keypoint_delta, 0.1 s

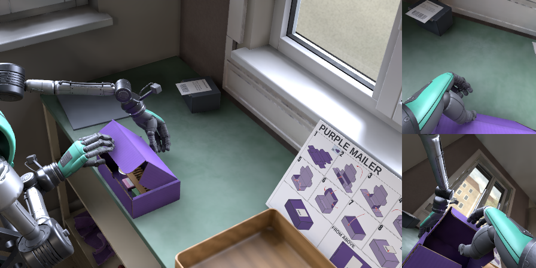R -231 997 1159, 81 35 48, 30 -94 17, 59, tips 15 11 124, 21 83 125, 5 87 125, -12 83 121, -28 84 109. L -72 1080 1282, 32 70 -64, -44 -48 -75, 41, tips 8 -14 124, 21 -69 126, 4 -70 125, -12 -70 122, -28 -72 109. Base. Camera 1141, 3 62 78, 100 -5 0

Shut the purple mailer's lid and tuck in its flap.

R502475501478526486494545495t500499500i500500500m499496501r500501500l501501499 L500500499502503504498499497t503497501m500500500l500500500 B500500500
